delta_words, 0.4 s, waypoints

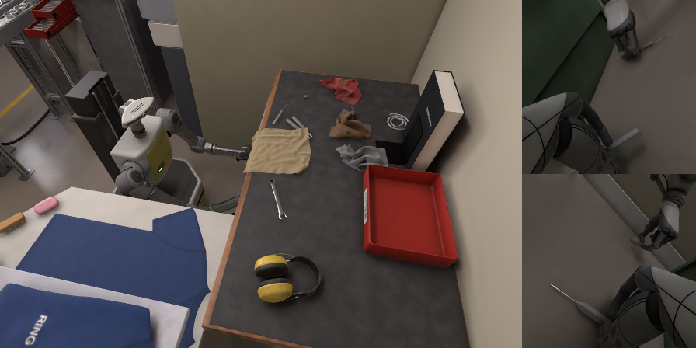R -92 1811 1089, 14 99 -1, 7 0 100, 0, tips 18 40 122, 19 63 123, 7 47 73, -11 44 65. L -57 1777 1376, 9 99 5, -50 0 87, 0, tips 18 -40 123, 19 -62 124, 7 -49 68, -11 -46 61. Base. Camera 1820, -1 78 62, 100 1 0

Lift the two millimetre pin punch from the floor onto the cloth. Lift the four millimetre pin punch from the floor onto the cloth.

R up 15 away 1 tipaway 0t500505499i501495498m500500497r500501497 L right 0t499491496i501508497m500500500r500500500 B500500500
